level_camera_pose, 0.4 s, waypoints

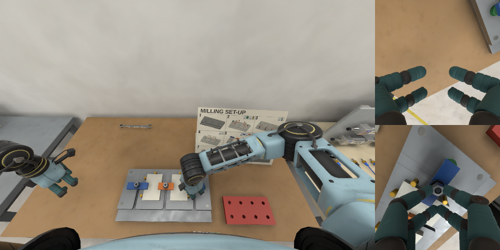R 17 584 141, 0 100 0, 56 -1 -83, 11, tips 19 -13 130, 19 15 130, -19 5 128, -19 -6 128. L -448 506 143, -1 100 0, 82 1 -58, 29, tips 19 23 109, 19 -23 109, -19 -23 109, -19 23 109. Base. Head 0 50. Camera 667, 0 76 64, 100 0 0
R504646285500600500556499417011t500500500i500500500m500500500r500500500 L388627286499600500582501442029t500500500i500500500m500500500r500500500 B500500500 E500500

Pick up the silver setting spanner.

R504646290500600499454499411000t500511496i500483493m500491495r500509496 L388627286499600500582501442030t500501500i500499500r500500499
